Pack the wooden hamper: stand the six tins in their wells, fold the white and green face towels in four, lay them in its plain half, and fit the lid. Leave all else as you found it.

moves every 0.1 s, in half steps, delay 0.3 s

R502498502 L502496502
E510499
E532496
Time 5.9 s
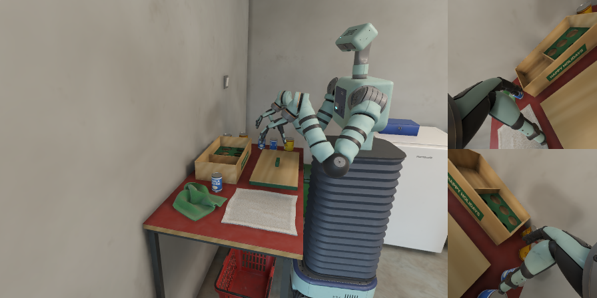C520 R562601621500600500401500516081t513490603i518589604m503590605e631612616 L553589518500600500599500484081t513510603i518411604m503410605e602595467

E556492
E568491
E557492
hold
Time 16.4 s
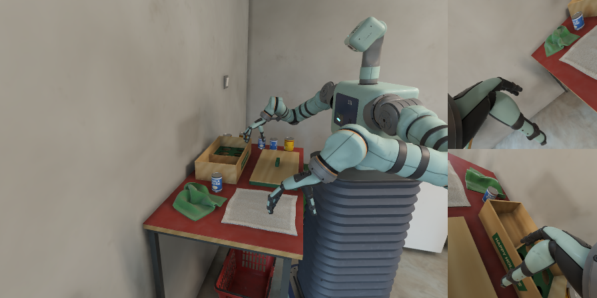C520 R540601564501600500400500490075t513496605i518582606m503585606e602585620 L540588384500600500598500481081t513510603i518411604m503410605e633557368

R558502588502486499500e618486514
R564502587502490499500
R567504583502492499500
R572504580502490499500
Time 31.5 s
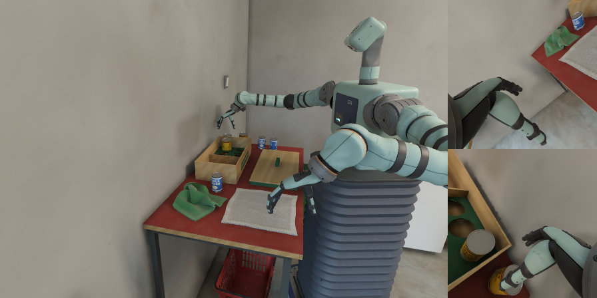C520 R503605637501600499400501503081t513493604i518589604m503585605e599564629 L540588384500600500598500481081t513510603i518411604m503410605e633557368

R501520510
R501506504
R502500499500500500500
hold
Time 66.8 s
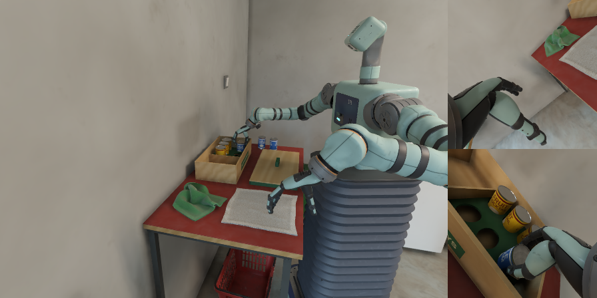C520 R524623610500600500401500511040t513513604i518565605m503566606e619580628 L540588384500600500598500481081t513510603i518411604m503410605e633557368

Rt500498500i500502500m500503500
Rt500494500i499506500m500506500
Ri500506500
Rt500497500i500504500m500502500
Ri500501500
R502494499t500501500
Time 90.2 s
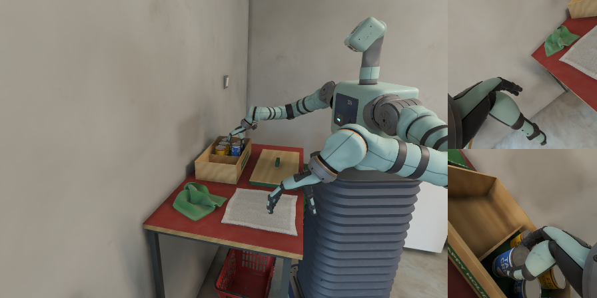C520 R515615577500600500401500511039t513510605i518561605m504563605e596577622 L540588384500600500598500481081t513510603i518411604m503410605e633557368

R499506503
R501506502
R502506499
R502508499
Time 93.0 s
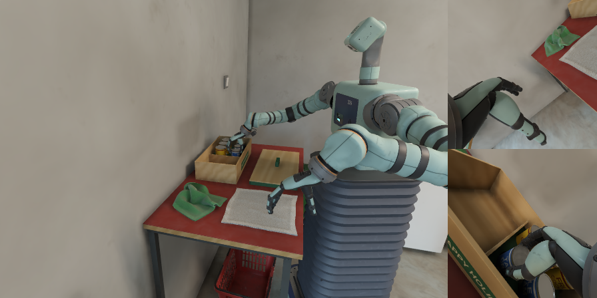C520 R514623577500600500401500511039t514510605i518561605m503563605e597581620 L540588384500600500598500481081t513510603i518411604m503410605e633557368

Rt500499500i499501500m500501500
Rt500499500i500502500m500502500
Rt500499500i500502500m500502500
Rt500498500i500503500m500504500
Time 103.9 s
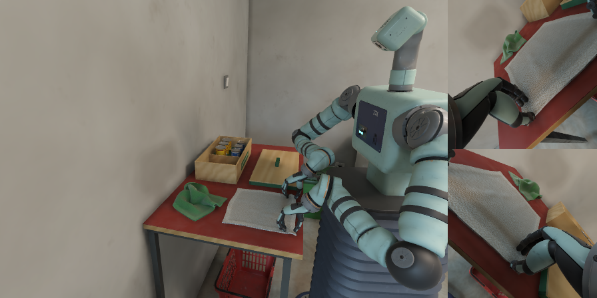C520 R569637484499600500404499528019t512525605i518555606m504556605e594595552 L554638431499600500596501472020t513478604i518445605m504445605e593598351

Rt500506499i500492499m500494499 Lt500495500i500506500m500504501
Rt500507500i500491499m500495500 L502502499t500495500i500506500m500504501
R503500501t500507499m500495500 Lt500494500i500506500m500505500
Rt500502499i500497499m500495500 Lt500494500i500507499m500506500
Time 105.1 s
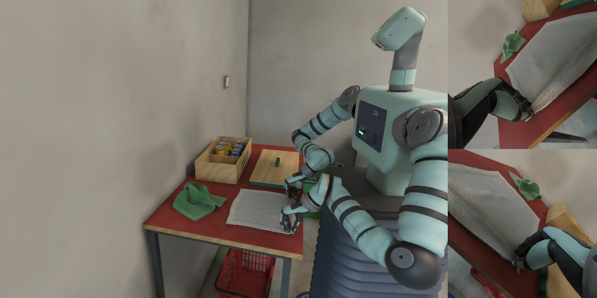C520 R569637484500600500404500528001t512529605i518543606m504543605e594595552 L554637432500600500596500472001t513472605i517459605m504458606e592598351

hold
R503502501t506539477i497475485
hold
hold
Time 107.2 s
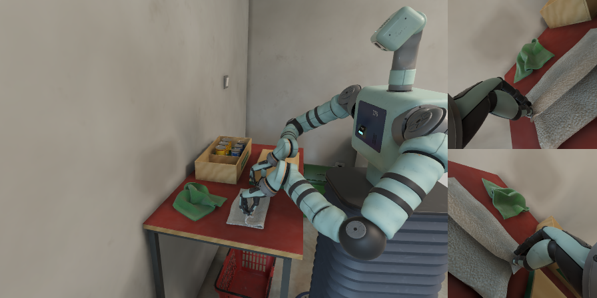C520 R531630496489599503404489526000t512531605i518543606m503544606e587584558 L517630443488599503596512474000t514469605i518457606m504464602e574594367

Rt501496500i500512501m500513500 Lt499504499i500490501m499476504
R504496498500500500500t500475500i499526501m500529500 L504498498501502502500t499526500i500470501m499466504
Rt500470500i496531500m501527500 Lt500532500i500471499m500469502
R502498499i498524498m500519499 Li500476498
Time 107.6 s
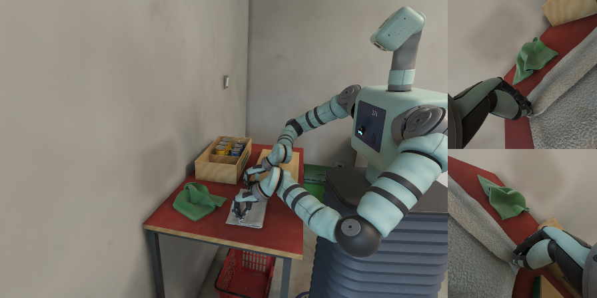C520 R527633497486599503404486526002t513531604i522544605m503547605e587584557 L513633444486599503596514475000t513466604i518455606m503459603e573594368

Rt500489499i498511498 Lt500511499i500491498m501490499
Rt500498499 Li500497499
Ri499500500 Lm500498500
hold
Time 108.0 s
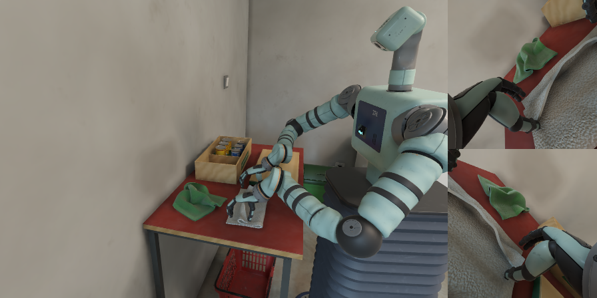C520 R527633497486599503404486526058t513504605i518575605m503574605e587584557 L513633444486599504595515474057t513496605i518425605m503428605e573594368

R500496500 L500498500
R488496503 L488498503
R473498507e486486497 L475496507
R457498512e481482495 L459496511
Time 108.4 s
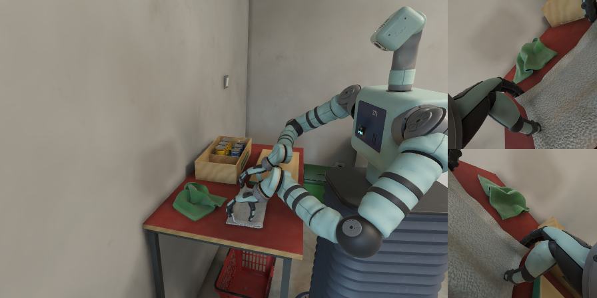C520 R527633497486599503404486526058t513505604i517575605m503575605e587584557 L513634444486599504595515474059t513496604i518425605m503426605e573594368

R447496514e478482494 L447496514
R447488514e478480494 L447490514
R455474512t500503500i500496500m500497500 L455478512t500497500i500504500m500503500
R480454498501496502500t500505500i500497500m500499500 L481448497t500491500i500509500m500508500
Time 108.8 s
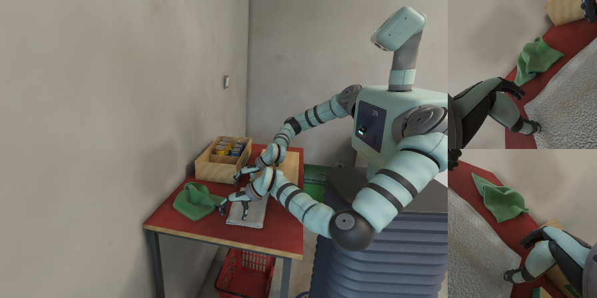C520 R518634499487599503404486526058t513505604i517575605m503575605e583581556 L504633446486599504595515474058t513496604i518425605m503426605e569591373

R503442486500490500500t500514500i500492500m500496500 L511426480500502500500t500488500i500513500m500512500e486470473
R509454481502480499500t500503500i500498500m500499500 L536430456498506496500t500489500m500511500
R509478481504470498500t500498500m500498500 L552448434497508493500t500492499m500503499
R509490481501466497500i500502500 L559458425496510491500t500501500i500501500m500502500
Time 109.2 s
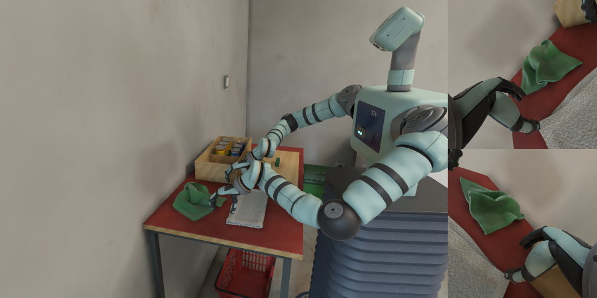C520 R512625499487599503404486522050t513510604i517571605m503573605e580576557 L499624446486599504595515473044t513490605i518433605m503433606e564586372

R511494480500464496500 L560462422496510491500t500498500i500501500m500502500
R512498477503464497500 L560464422496510491500t501489498i499508499m500505499
R511498476501464497500e493478505 L561464424496510491500t500499500i500501500m500501500
R511498476501466497500 L558464427496510491500t500493499i500504499m500503499
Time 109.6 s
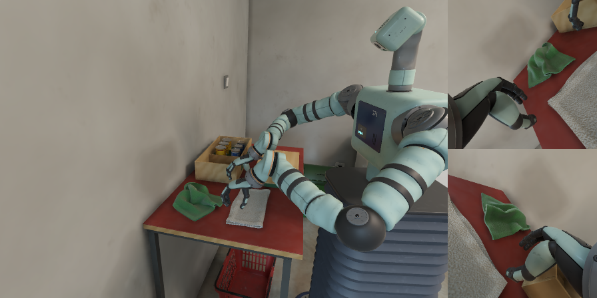C520 R514622495488599501401488498050t513508604i517570605m503571605e580571560 L511614431491600502594509466034t513484604i518438605m503438605e570580355

R512498477500466496500 L554468433498510490500t499504501i500497501m500499501
R511498476500464496500 L542476450497506493500
R511498476503464497500 L528484469498504494500
R510498476503466497500 L513492486t500502500i500499500m500499500
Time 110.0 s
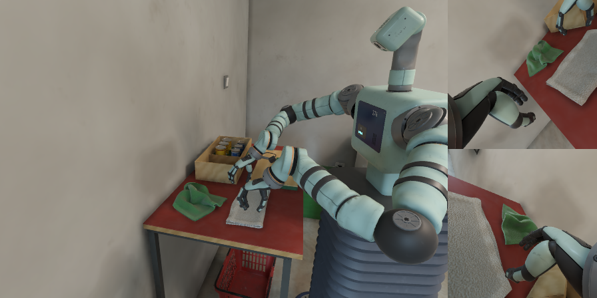C520 R516623490490600500405491471050t513508604i517570605m503571605e579567561 L523607415497600501591503459024t513478604i518442605m504441605e579570338

R512498477500466496500
R512498477501464497500 L503496501
R513498475501464497500
R513498475500464496500
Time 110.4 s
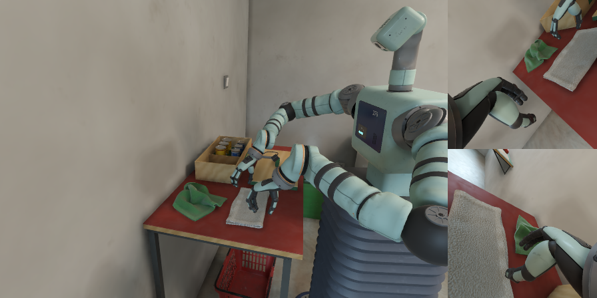C520 R519623484493600499416494446050t513508604i517570605m503571605e577563560 L526605411500600500591500458030t512482604i517440606m503439605e582566335

R511498476503466497500
R511498476503466497500
R511498476502464495500
R511498476501464497500
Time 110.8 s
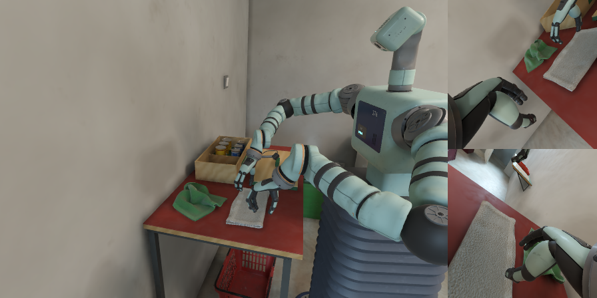C520 R521623478496600499433497425050t513508604i517570605m503571605e573559558 L527605411500600500591500458030t512482604i517440605m503439605e582566335

R513496475501466497500
R512496477501466497500
R511498480501468497500
R509498485501476497500
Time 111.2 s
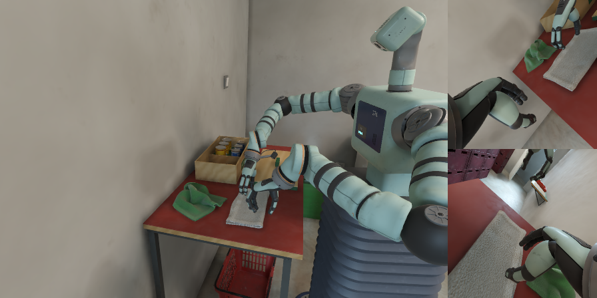C520 R523623473499600500456499410050t513508604i517570605m503571605e569556553 L527605411500600500591500458030t512482604i517440605m503439605e582566335

R507498491502486499500
R505498496500494500500
hold
hold
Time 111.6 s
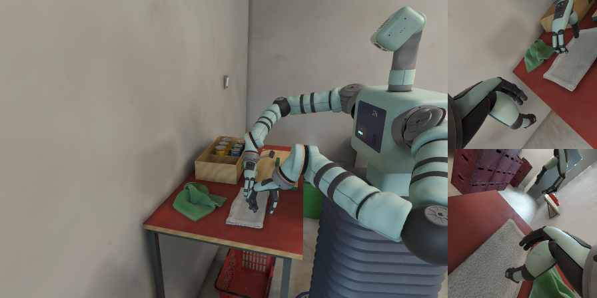C520 R525624469500600501473501404050t513508604i517570605m503571605e567557550 L527605411500600500591500458030t512482604i517440605m503439605e582566335

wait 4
R503498503
hold
hold
hold
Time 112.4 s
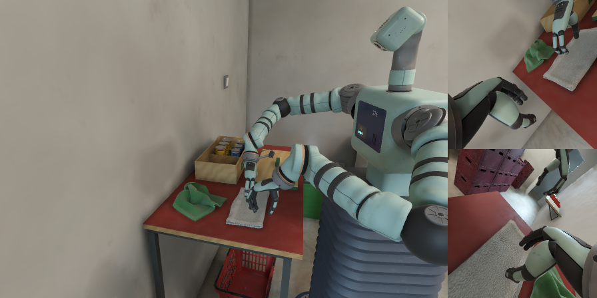C520 R525624469501600500473500404050t513508604i517570605m503571605e567557550 L527605411500600500591500458030t512482604i517440605m503439605e582566335

R504496500
R509496501 B503500500
R515498500e498492501 B507500500
R517500499 B509500500
R519498498 B511500499
R525496498 B513500499
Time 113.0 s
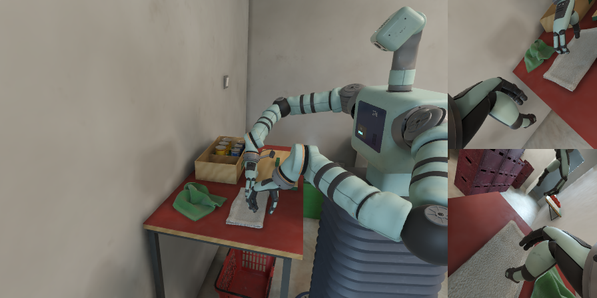C520 R526623469500600500474500404050t513508604i517570605m503571605e567557550 L526605411500600500591500458030t512482604i517440605m503439605e582566335

R529496496 B514500499
R529498496500498500500 B513500500
R526498500 B512500500
R523496499 B511500499
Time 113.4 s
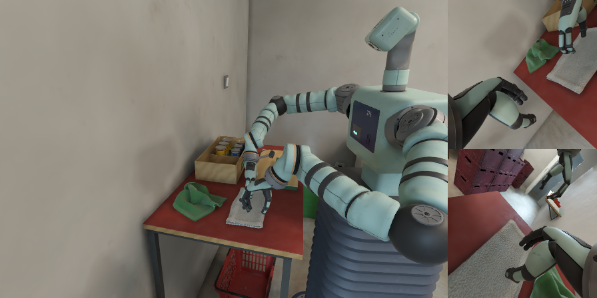C520 R525624469500600500473500404050t513508604i517570605m503571605e562555553 L520605411500600500590500457030t512482604i517440605m503439605e575566335

R519496498 B508500499
R513496499 B505500500
hold
hold
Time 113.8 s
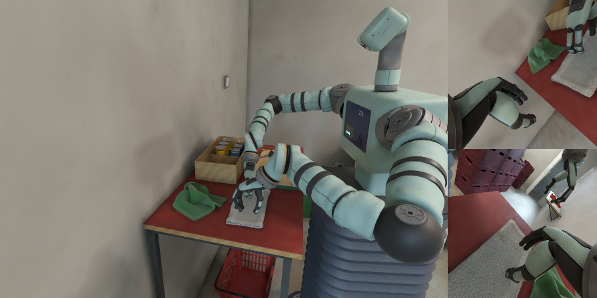C520 R525624469500600500474501403050t513508604i517570605m503571605e559555554 L516605412500600500590500457030t512482604i517440605m503439605e571566336

R504498500
R503508497
R499522494
R499536492
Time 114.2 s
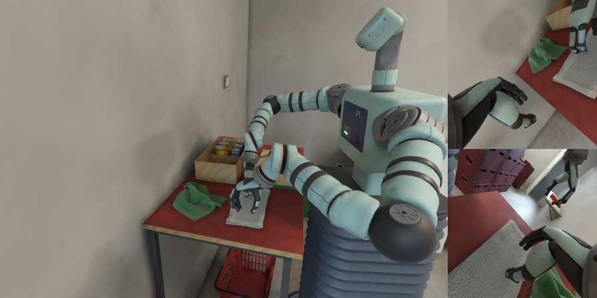C520 R525623469500600500474501403050t513508604i517570605m503571605e557555555 L515605412500600500590500457030t512482604i517440605m503439605e570566336

R501544493
R504536494499500503500
R504526498
R503512501
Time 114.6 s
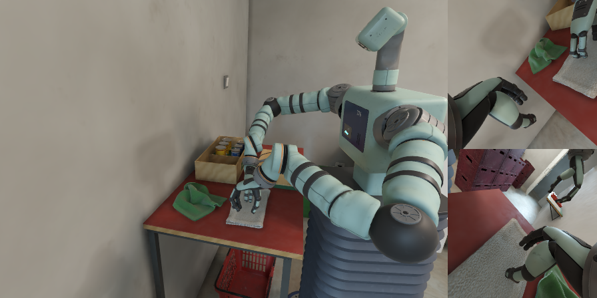C520 R525629468501600501474501403050t513508604i517570605m503571605e557559553 L514605412500600500590500457030t512482604i517440605m503439605e570566336

R503502501
hold
hold
hold
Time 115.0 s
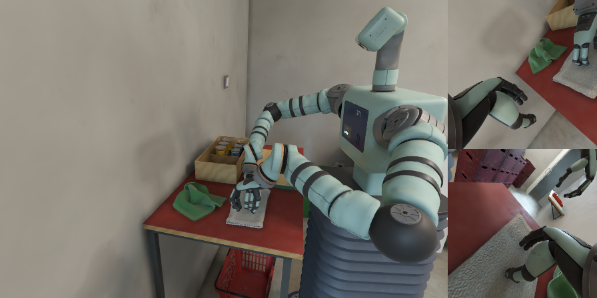C520 R525635467500600500474500403050t513508604i517570605m503571605e558563551 L515605412500600500590500457030t512482604i517440605m503439605e570566336

hold
R503498501
R503502501
R503504501
R503502501
R503502501
R503504501
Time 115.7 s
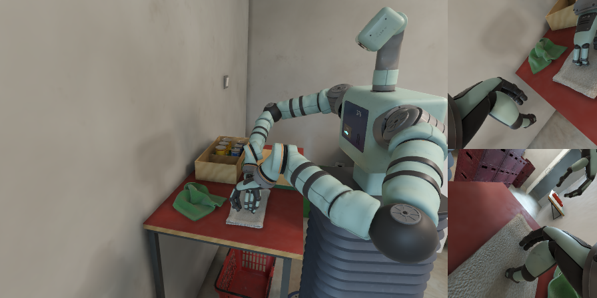C520 R525636467500600500474500403050t513508604i517570605m503571605e558564551 L515605412500600500590500457030t512482604i517440605m503439605e570566336

R503504501m500499500
hold
Rt500506500i500495500m500495500
R501502502
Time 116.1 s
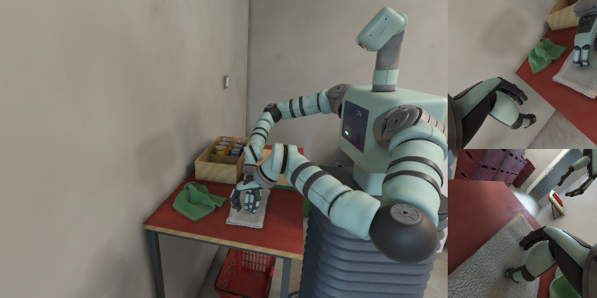C520 R525637467500600500474500403050t513508604i517570605m503571605e558564551 L515605412500600500590500457030t512482604i517440605m503439605e570566336

R501504502i500495500m500495500
Rt500505500i500495500m500495500
Ri500495500m500495500
Rt500504500i500495500
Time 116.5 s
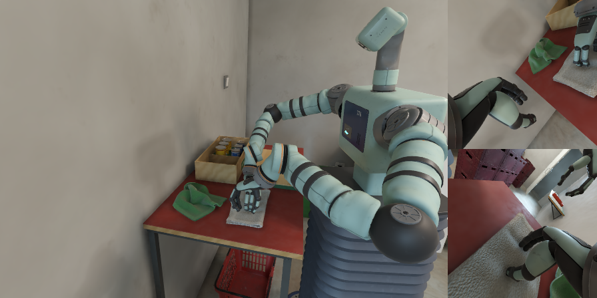C520 R525637467499600500474500403043t513511604i517567605m503568605e558565551 L515605412500600500590500457030t512482604i517440605m503439605e570566336

Rt500504500i500495500m500495500
Rt500504500i500495500
Rt500504500i500495500m500496500
R503504501t500504500i500495500m500496500
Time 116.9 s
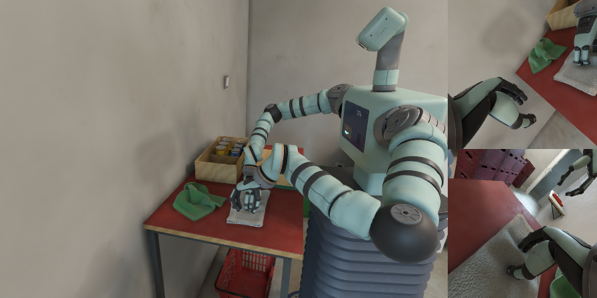C520 R525637467499600500474500403037t513514604i517562605m503563605e558565551 L515605412500600500590500457030t512482604i517440605m503439605e570566336

Rt500505500i500495500m500496500
R503504503i500495500m500496500
Rt500505500i500495500m500496501
Rt500505500i500494500m500496501
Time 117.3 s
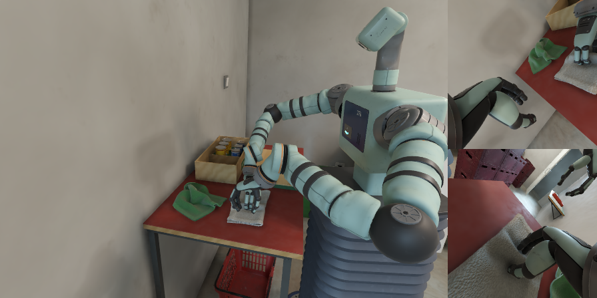C520 R525637467499600500474500403031t512515604i517558605m503559605e558565551 L515605412500600500590500457030t512482604i517440605m503439605e570566336

Rt500506500i500494500m500496500
Rt500506500i500494500m500495500
Rt500506500i500493500m500495500
Rt501507499i500493499m500495500
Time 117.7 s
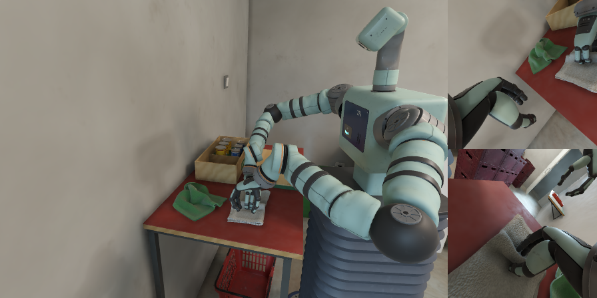C520 R525637467499600500474500403022t512519605i517553606m503554605e558565551 L515605412500600500590500457030t512482604i517440605m503439605e570566336

R503504503t501507499i500492499m500495500
Rt501503500i500492499m500495500
Ri500496499m500494500
Ri500498499m500494500
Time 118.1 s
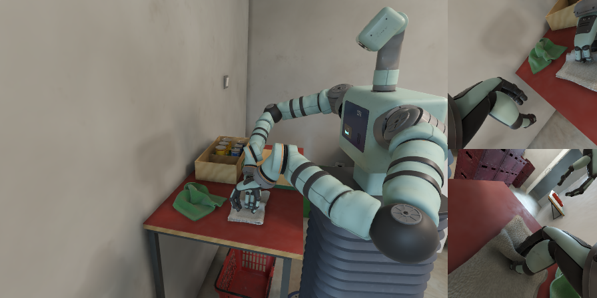C520 R525637467499600500474500403014t512522605i518548606m503550605e558564551 L515605412500600500590500457030t512482604i517440605m503439605e570566336

R502504504i500499499m500493499
Ri500500499m500493499
Rt501513497i500490497m501496498
Rt503528490i498481491m501492495
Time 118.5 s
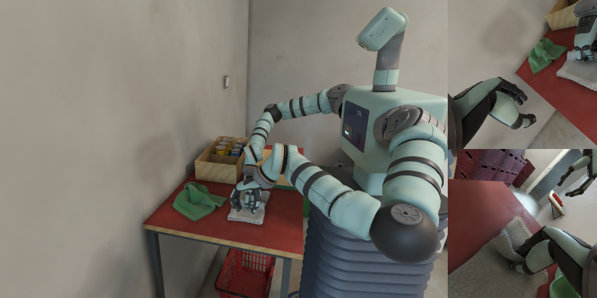C520 R525637467499600500474500403011t512521605i518544606m503545606e558564551 L515605412500600500590500457030t512482604i517440605m503439605e570566336

Rt505540481i496474485m501488492
Rt505541479i495474484m501487492
hold
hold
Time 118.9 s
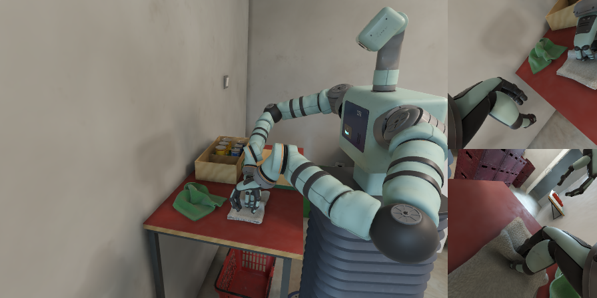C520 R525637467500600500474500403006t512524605i518542605m503543605e558564551 L515605412500600500590500457030t512482604i517440605m503439605e570566336

Ri495473483
Rm501487492
Rt506539479
R501490502
R501480502
R503460501m502486492
R503432501
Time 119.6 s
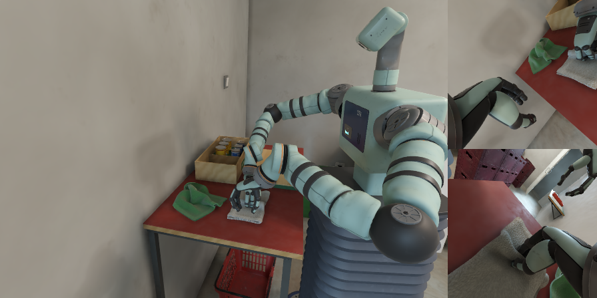C520 R525636467500600500474500403004t512525604i518541605m503543605e558564551 L515605412500600500590500457030t512482604i517440605m503439605e570566336

R505416502
R504410500
R501410502
R495412509
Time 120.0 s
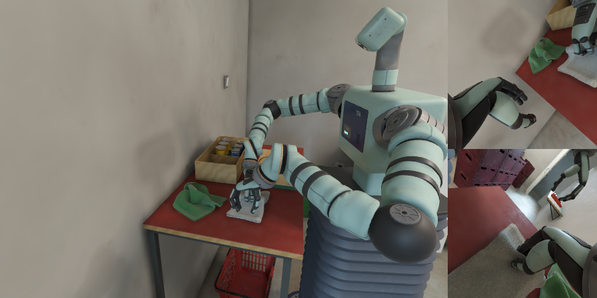C520 R524628467499600500474500403004t511526604i518541605m503543606e557559552 L514605412500600500590500457030t512482604i517440605m503439605e570566336

R479426522t507539479
R457450542
R441470560
R435484567
